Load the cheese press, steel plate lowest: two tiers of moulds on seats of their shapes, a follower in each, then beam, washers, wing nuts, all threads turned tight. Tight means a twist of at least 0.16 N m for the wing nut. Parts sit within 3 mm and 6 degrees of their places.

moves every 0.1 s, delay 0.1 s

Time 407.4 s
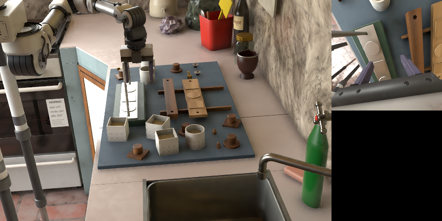C528 R466666624500600502600500499076e398606684

R515495517500503500500e501501500
R510497511
R509497511500501500500
R515495519500503500500
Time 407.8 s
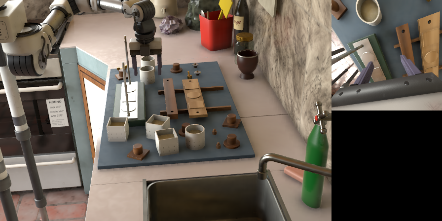C528 R472663631499600501600501495076e399607684

R519493530500504500500
R518491539500506500500e496502502
R511490541500506499500e492500502
R500491534500505499500e487500503
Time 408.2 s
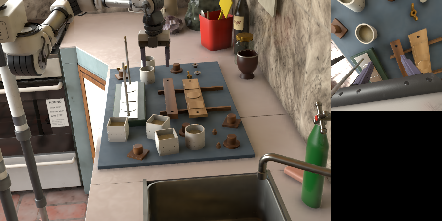C528 R480660644499600501599501488076e399609684

R494494524500503500500
R493497514500502500500
R492498510
R486498515500502500500
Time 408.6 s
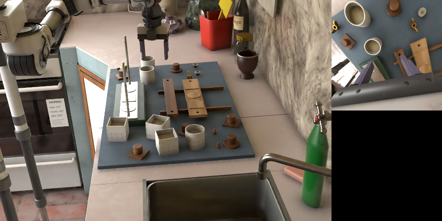C528 R478658653500600500599500484076e394609686

R481503520500503500500
R480513521500503500500e474508505
R484519517500503500500e479509504
R491519509e488509503
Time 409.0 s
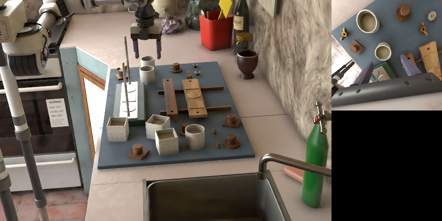C528 R470661662500600500598500480076e385612688

R497514503
hold
R500502500
hold
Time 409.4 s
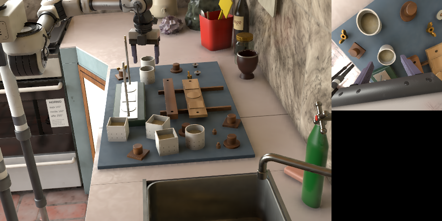C528 R469666663500600501598500479076e382615689

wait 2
R500507500
R499515500
R499521500
R499522500
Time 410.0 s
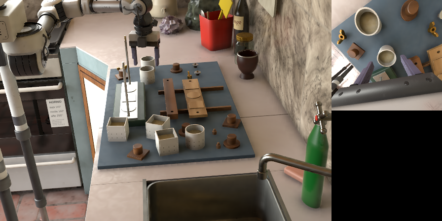C528 R469669663500600501598500479076e382616689

R500518499e499506501
R500512500
R500506500
hold
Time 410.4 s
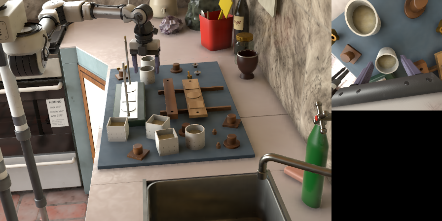C528 R468677663500600501598501479076e382620690

hold
R500500500500500500473
hold
hold
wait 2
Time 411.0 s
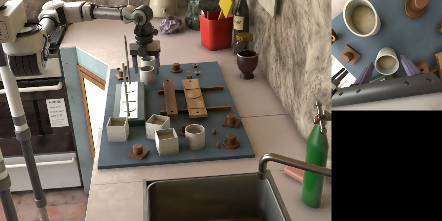C528 R469677663500600501598501479067e382620690

hold
hold
hold
R500491499
R502481495
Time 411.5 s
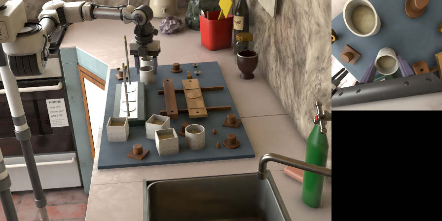C528 R469676663500600501598501479057e382620690

R509476483501500500500
R516476471e525483495
R519482465502500500500e531483493
R517489468e529489493
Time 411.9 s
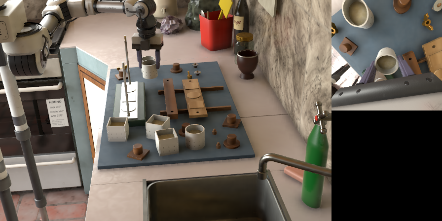C528 R473667654500600502598501479057e387615689

R513494476501500500500e523494494
R509496484e516495495
R507498488
R506498487501500500500
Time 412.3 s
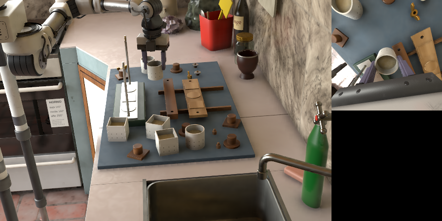C528 R478665644500600504598501479057e398611685

R506496478
R505494468502500500500
R494493469503500500500e512488493
R481493476e498487497
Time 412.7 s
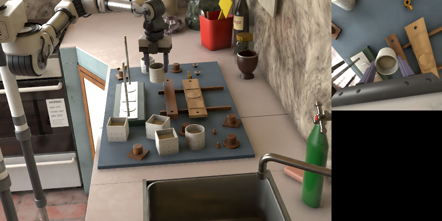C528 R479663632500600507598502479057e405608682

R478494487501500500500
R482497495
R486499498
R486499499501500501500
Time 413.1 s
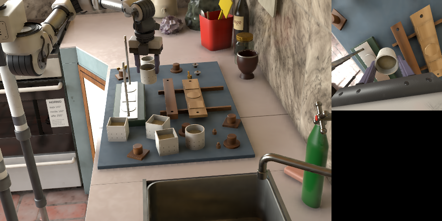C528 R471661629500600508598502479057e402606683

R476498500
R466499500501500500500e473496505
R464505500501500500500e471497505
R469511499
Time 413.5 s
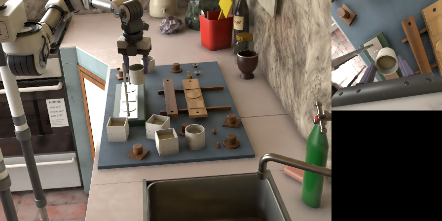C528 R458662629500600510598502479057e391605685

R481514499501500501500
R493512500
R499507500
hold
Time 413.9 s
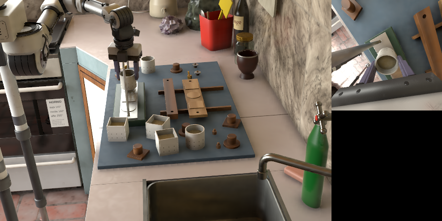C528 R453667629499599511598504479057e388607686

hold
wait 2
R500501500
R500503500
R500505500
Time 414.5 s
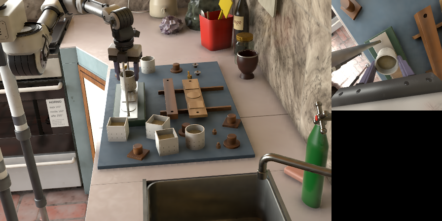C528 R453667629499599511598504479057e388607686

R501504501500500499500
R500503503499500499500
R499502503495500500500
R500502503492500500500
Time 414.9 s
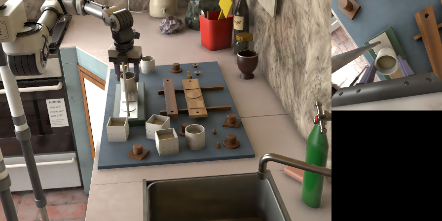C528 R453669630500600509598502479057e388609687

R500503502492500499500
R500504501493500499500e488511503
hold
R500500499502500500500
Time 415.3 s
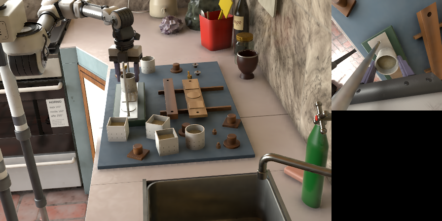C528 R453670631500600499598500479057e383614689

hold
hold
hold
hold
hold
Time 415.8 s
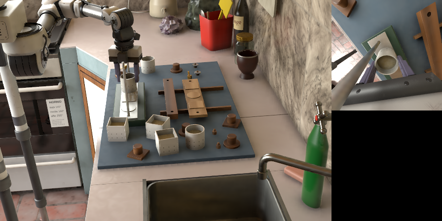C528 R453670631500600501598500479057e383613689

R500500500501500500510
hold
hold
hold
hold
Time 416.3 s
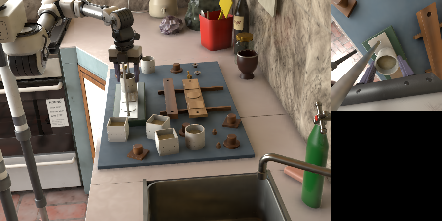C528 R453670631500600502598500479057e383613688

hold
R500496500
R500486500
R504477495
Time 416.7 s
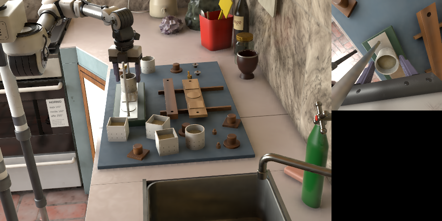C528 R453669631500600502598500479067e383613688

R512470485500501500500
R521471474500502501509
R528479465500503501500
R532489459499504500500e553486482
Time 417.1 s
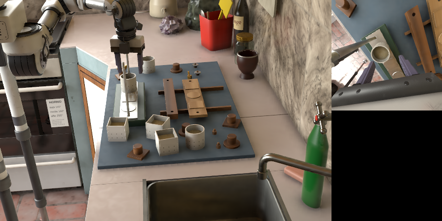C528 R459656622500600502597501477067e397605684

R533495457499504500500e553487478
R533498457500503500500e552490475
R533500456500503499500e550494472
R532501455500504499500e547496470
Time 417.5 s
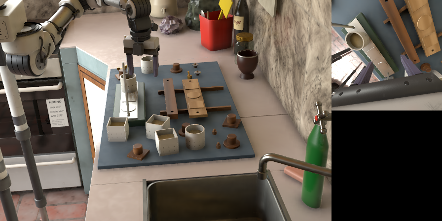C528 R473654603499600502596501472076e420601673

R530500455500504500500e545497467
R525500455500504500500e540498467
R517501456499504499500e533499469
R510500462499503499500e524499475
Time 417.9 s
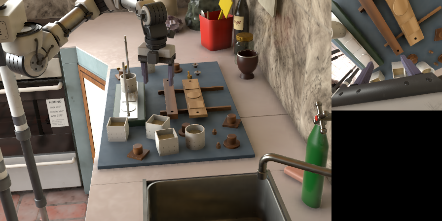C528 R483654586499600502594501467076e434600661

R503500472500502499500e516499482
R499500480
R498500487500501500500e508505494
R496502486499501500500e510512494
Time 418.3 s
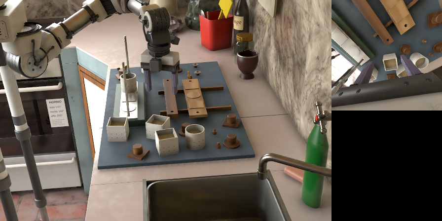C528 R485654572500600501593500464076e442599652

R493505478499502500500e514514489
R491512473500502500500
R492521476500502500500
R494525484
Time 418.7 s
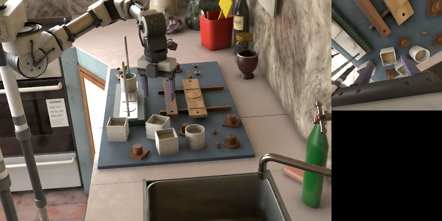C528 R482657564500600501592500462076e447604647

R498520493
R499513498
hold
hold
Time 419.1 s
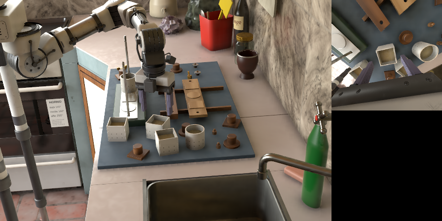C528 R480665560500600501592500461076e450608645

hold
hold
hold
R501508500e500500500
R501516500
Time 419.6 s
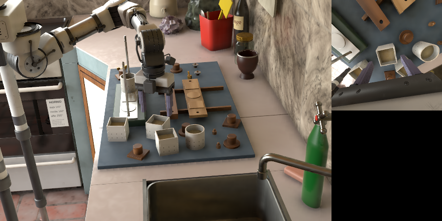C528 R480666559500600501592500461076e450609645

R500521500
R500521500
R500518501
R500513500
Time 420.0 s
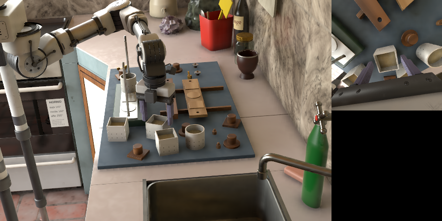C528 R481675560500600501592500461076e451613645

R500507500
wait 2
R500499500500500500473
hold
R500500500
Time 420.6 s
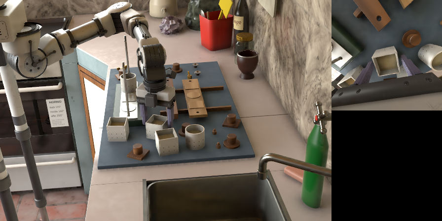C528 R480677560500600501592500461076e451614645

hold
hold
hold
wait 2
R500491500e499492498
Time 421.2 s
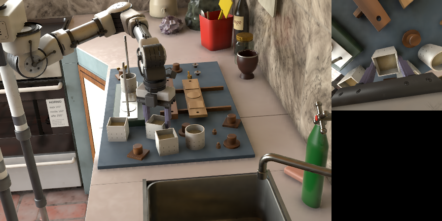C528 R481677560500600501592500461058e451614645

R501481503
R504471511500498500500
R507469520501496499500
R508476524501495499500e486487514
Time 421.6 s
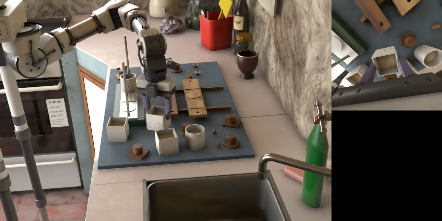C528 R482666564501600501593500463057e448609648

R507486524501495499500e487491514
R506494518500496499500e491496510
R504497512500497499500
R503498512501497500500
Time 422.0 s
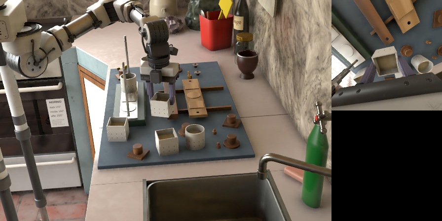C528 R485663571502600501595499469057e444606652

R501497517501496500500
R494496527501494499500
R485494536501491498500e470492528
R475492539501489498500e463491531
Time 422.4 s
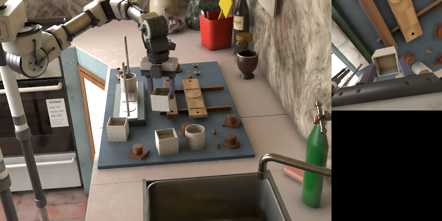C528 R483661583503600503598497478057e436605661

R467492538501489498500e458492531
R461494535502490499500e456493529
R458495533502490499500e454493526
R459499531502490499500e454497524
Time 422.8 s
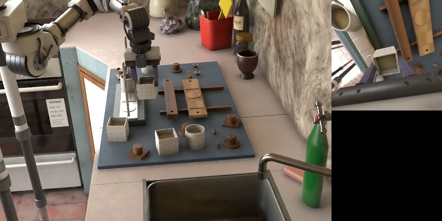C528 R470659597505600505600495491057e423603671

R461504529501491499500e454501521
R468511523501493500500
R478517516501495500500
R489517509501497500500
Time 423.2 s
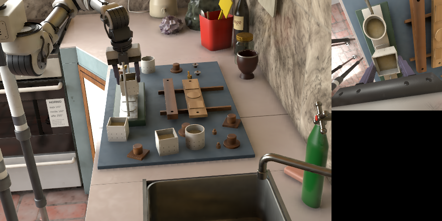C528 R455662609506600508600494504057e404603681

R496513503
R499507500
hold
hold
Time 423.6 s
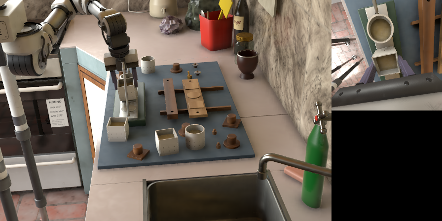C528 R453666611506599509600494505057e401605683

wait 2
R500501500
R500503501
R501504502
R502503503
R502502503499500500500
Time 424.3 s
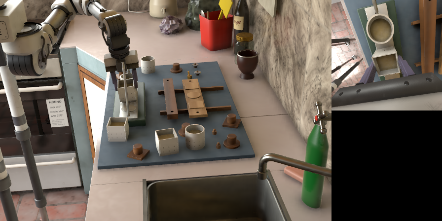C528 R453668611506599509600494505057e401606683

R502502502497499502500
R501502502496499504500
R501502501496500504500
R501503501496500503500e497504502
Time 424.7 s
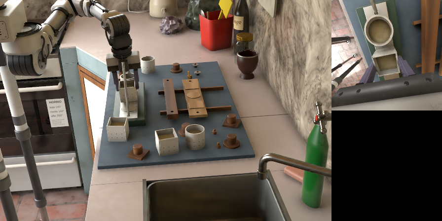C528 R454669612503600504600497506057e400609684

R500503501497500502500
R500503500498500502500
R500500500500500500500
hold
